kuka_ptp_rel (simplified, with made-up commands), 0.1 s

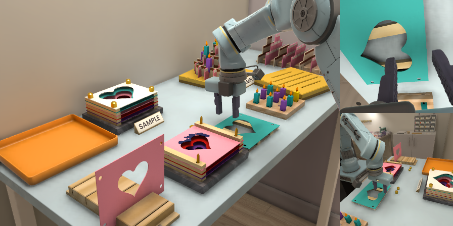R joints 33 42 4 75 -29 81 -138, 560 -308 851, -10 1 -99, 99 -4 -10, 42. Torso joints 366. Base. Camera 114 467 1264, 59 -69 -42, -76 -65 -2

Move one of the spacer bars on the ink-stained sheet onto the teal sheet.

PTP_REL {A1 -1.08, A2 -1.80, A3 -0.65, A4 0.25, A5 -0.01, A6 1.78, A7 2.76}
GRIP(24.3)
